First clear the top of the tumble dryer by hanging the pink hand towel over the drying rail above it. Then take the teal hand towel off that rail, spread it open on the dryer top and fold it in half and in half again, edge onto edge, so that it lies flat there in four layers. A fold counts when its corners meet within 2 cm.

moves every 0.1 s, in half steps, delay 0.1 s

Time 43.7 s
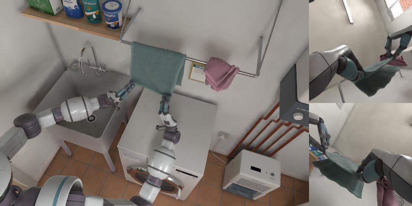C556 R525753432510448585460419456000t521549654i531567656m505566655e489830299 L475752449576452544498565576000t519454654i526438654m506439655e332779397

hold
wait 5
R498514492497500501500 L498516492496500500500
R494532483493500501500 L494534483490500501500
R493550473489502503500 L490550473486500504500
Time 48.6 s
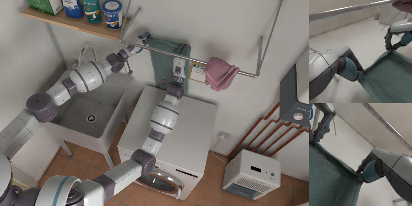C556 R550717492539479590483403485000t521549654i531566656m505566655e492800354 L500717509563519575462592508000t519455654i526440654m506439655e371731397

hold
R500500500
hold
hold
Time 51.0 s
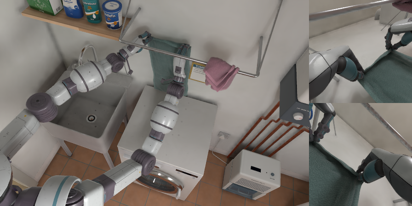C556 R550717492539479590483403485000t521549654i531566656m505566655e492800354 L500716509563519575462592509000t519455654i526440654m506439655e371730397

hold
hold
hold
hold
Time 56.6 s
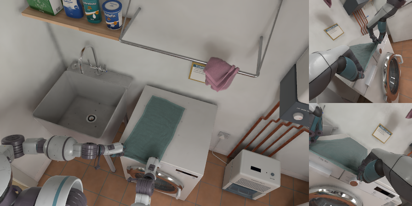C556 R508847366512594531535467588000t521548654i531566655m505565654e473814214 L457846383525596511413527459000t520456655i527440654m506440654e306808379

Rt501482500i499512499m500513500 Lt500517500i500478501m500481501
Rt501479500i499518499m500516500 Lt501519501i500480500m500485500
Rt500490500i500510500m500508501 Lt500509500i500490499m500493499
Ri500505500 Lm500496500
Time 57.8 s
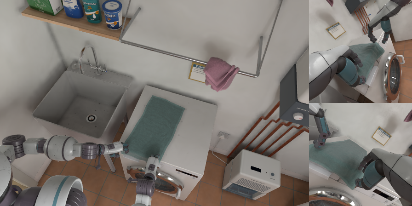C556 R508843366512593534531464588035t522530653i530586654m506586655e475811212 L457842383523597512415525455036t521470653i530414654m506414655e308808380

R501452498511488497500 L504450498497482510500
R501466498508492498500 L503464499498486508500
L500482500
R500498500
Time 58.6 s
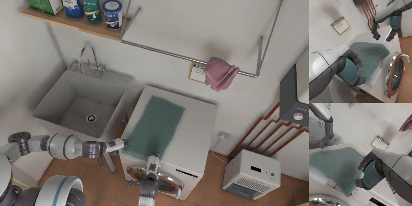C556 R508833366511591541524458587035t522530653i530586654m506586655e481803208 L457833383514598512420519443036t521470653i530414654m506414655e316805382

R513502562495504501500 L502500513497494501500
R516502578494504503500 L501502514496494502500
R520502594491504504500 L502502517496494502500
R521502604489506503500 L501502519498492503500
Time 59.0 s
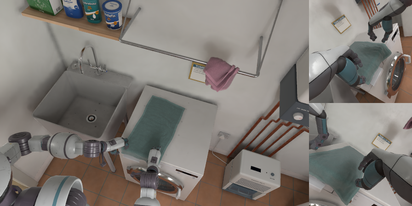C556 R510834378510592537526461588035t522530653i530586654m506586655e488810221 L458832385513598511421517441036t521470653i530414654m506414655e317805382

R522502611489506503500 L501502519498492503500
R522502611489506503500 L500500521496492502500
R524502612489506503500 L500500521496492502500
R524502612491506504500 L500500521496492502500e509492505
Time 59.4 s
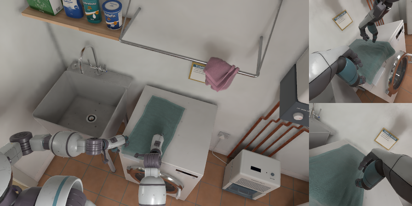C556 R515835400509595529531470590035t522530653i530586654m506586655e500816249 L458833389511599509424514436036t521470653i530414654m506414655e319805382

R522502611491506504500 L501500519498492503500e510492506
R522502611491506504500 L501500519498492503500e510494503
R522504611491506504500 L499502518496492502500e511498501
R521502613491506504500 L500500521496492502500e510498503
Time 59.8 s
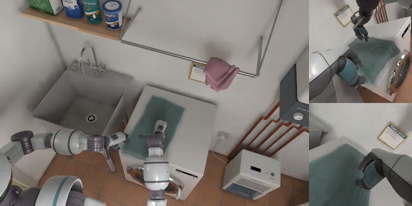C556 R520836424507598521536478591035t522530653i530586654m506586655e507816277 L458833393508599508428511432036t521470653i530414654m506414655e321804383

R521504613491506504500 L501500519496492502500e510498503
R521502613491506504500 L500500521498490503500
R522502611491506504500 L500500521498490503500
R519504608492506502500 L502500517498492503500
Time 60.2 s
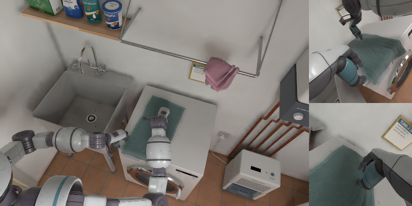C556 R525837447505599513541487590035t522530653i530586654m506586655e508813305 L457833397505600505432508427036t521470653i530414654m506414655e323803384

R517504599492506502500 L500500516496492502500
R513506586491506504500 L501500514496492502500
R509512569495504501500 L500500512
R506522554 L501500507
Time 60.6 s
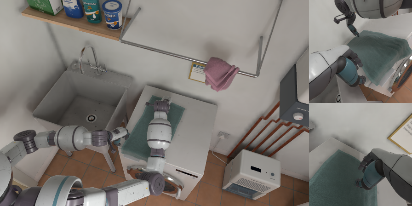C556 R530837467502600504546495589035t522530653i530586654m506586655e503808331 L458833401503600503437504423036t521470653i530414654m506414655e325803384

R504534541 L498500503
R503542536 L499500502
R501548531
R499548527
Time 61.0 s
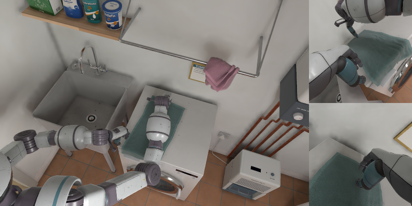C556 R531843477502600503547496588035t522530653i530586654m506586655e499806341 L457833402503600503437504422036t521470653i530414654m506414655e325802384

R496536528502498501500 L500500500
R492518534503496499500
R488514541501494498500
R488512549501494498500
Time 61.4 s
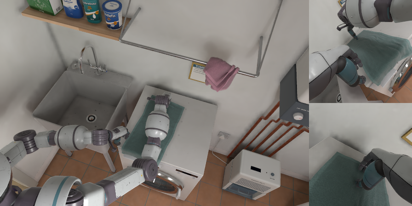C556 R531849484502600504545496589036t520529653i530586654m506586655e495804347 L457833402503600503437504422036t521470653i530414654m506414655e325802384

R488512553501494498500t502502500m500500499
R485512554503494499500t502503500
R486512552503494499500t503503500
R487512550503494499500
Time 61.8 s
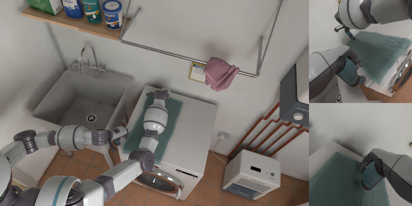C556 R529849494502600503541497591036t519529653i530586654m506585654e490799358 L457833402503600503437504422036t521470653i530414654m506414655e325802384

R488512546503494499500t504503500
R491512541503494499500m500500501
R493510524t504503500
R497512510t503503500
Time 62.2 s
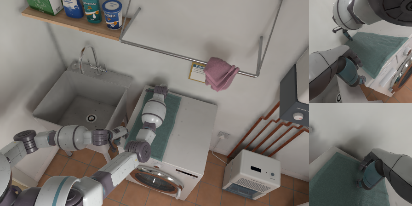C556 R526849503501600503537497593036t521529653i530586654m506586654e485791368 L457833402503600503437504422036t521470653i530414654m506414655e325802384

Rt503503500
R499512502
Rm500501500
Rt502502500
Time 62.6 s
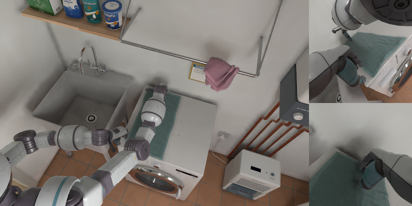C556 R526849504502600504537496593034t522531653i530586654m506585655e484790369 L457833402503600503437504422036t521470653i530414654m506414655e325802384

hold
L502502504
hold
Rt501501500
L501500503
hold
R502512508
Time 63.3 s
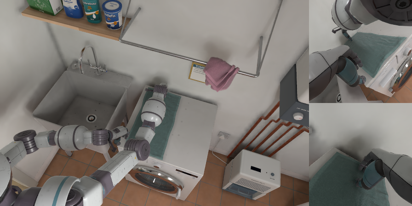C556 R526849504502600504537496593034t522531653i530586654m506586655e484790369 L457833402503600503437504422036t521470653i530414654m506414655e326802384

R506512522t501500500
R507502525
R504488514
R502468497t500501500
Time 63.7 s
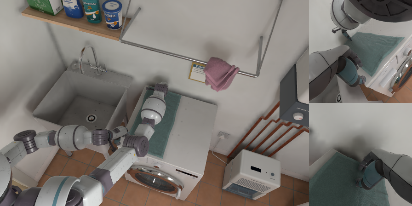C556 R527849507501600503537496593035t522530653i530586654m506586655e483786373 L457833402503600503437504422036t521470653i530414654m506414655e326802384

R500446484
R499444469t499500500
R498458455 L501502498
R499472442t499499500 L503504499500498500500
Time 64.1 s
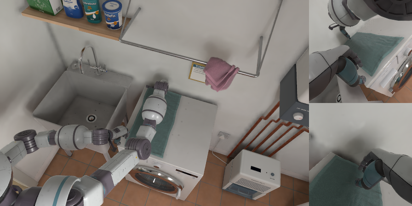C556 R527840505502600505537495593034t522531653i530586654m506586655e487789368 L458833402503600503437504422036t521470653i530414654m506414655e326802384

R498480435499498502500 L504504500
R498484423499494502500e546536423 L505502499500498500500
R498486407499492502500 L505500499500496500500
R498488395499492502500 L505502499500494500500
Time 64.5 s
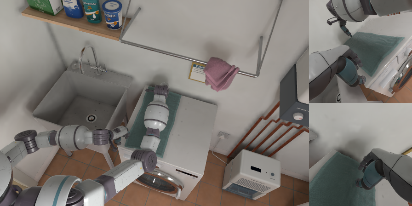C556 R527834491502600505535494593035t522530653i530586654m506586655e495798353 L458834403503600503438504422036t521470653i530414654m506414655e326803384

R496490390498492503500 L505502499
R496492390498494503500 L505502499500496500500
R497490392496494502500 L504502500
R497490392496494502500 L505504499500496500500
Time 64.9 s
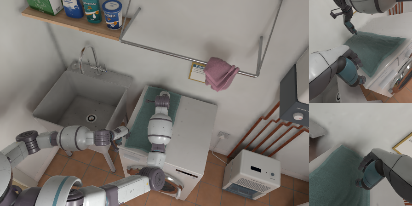C556 R526831469502600506530494595035t522530653i530586654m506586655e505805331 L459834402503600503441504419036t521470653i530414654m506414655e328803383

R498488391499494502500 L504504500
R497490388499494502500 L505504499500496500500
R497490388496494502500
R498492391496492502500 L505502499502496501500
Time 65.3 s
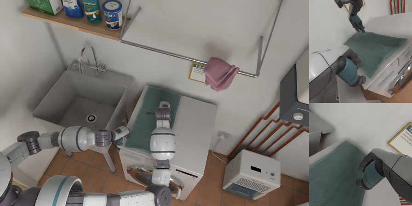C556 R525828446502600506526494596035t522530653i530586654m506586655e513807308 L460834402502600503443504418036t521470653i530414654m506414655e330804382

R497494392497492501500 L507502499502494501500
R496498394499494502500 L508504498
R496502401e495506407 L507504499500496500500
R495510407496500502500e486512416 L509506500
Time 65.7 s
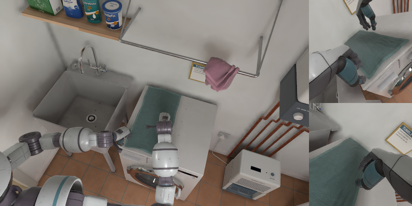C556 R524826423502600506521494598035t522530653i530586654m506586655e517806285 L462835402502600504446504416036t521470653i530414654m506414655e332804382

R495518412497502501500 L512506500500498500500
R493528415497504501500 L514506499500498500500e511492504
R493536415497506501500 L515506497500498500500e513484510
R493538420497506501500 L517506498500498500500e514480512
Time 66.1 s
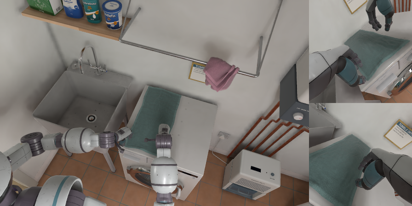C556 R522830404501600506522494597035t522530653i530586654m506586655e513809266 L464836402502600503447504415036t521470653i530414654m506414655e335804382

R492536429497506501500 L515508497500496500500e512482511
R492532440 L512508500e509480512
R495524456 L509506500e506480513
R497516473500502500500 L507502499e503484511
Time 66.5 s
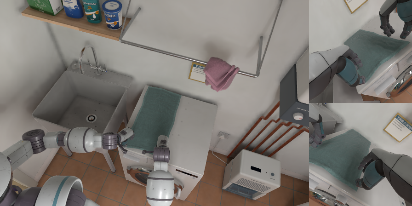C556 R520837389501600505526495596035t522530653i530586654m506586655e505812251 L467838401502600504449504414036t521470653i530414654m506414655e338800384

Le501492505
L500500500
R500500500497500501500
hold
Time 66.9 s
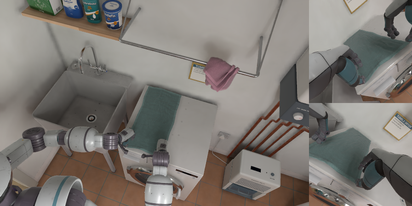C556 R520838385501600505527495596035t522530653i530586654m506586655e502813247 L468838401502600504449504414036t521470653i530414654m506414655e338797386

hold
hold
hold
L499500497
hold
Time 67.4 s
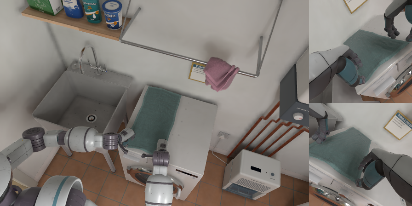C556 R520839385501600504527496596035t522530653i530586654m506586655e503813248 L468838401502600504449504414036t521470653i530414654m506414655e338798386

hold
hold
R497518501m500499500 L498518499t500499500i500501500
R496536500 L496536500
R494550499 L492550498
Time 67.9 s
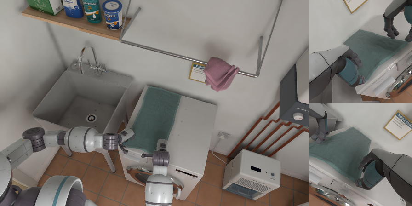C556 R520840385501600504527496596035t522530653i530586654m506586655e502813248 L468839401502600504449504414035t521470653i530414654m506414655e338798385

R496548500 L494548499e489516491
R497544498 L495544497e491514492
R497534498 L496534500e492512493
R497528498t500501500 L497520501e494508494
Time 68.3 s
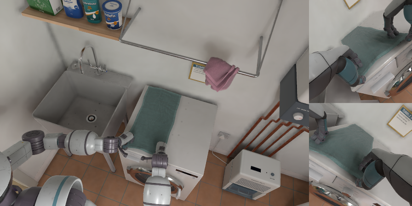C556 R519849385501600504527496596035t521530653i530586654m506585655e499816246 L467849400502600504449504414034t521469653i530415654m506414655e336802383

Le497506498
hold
Ri500499501 L501514503m500501500
R502526501m500498500 Lt500498500m500501500
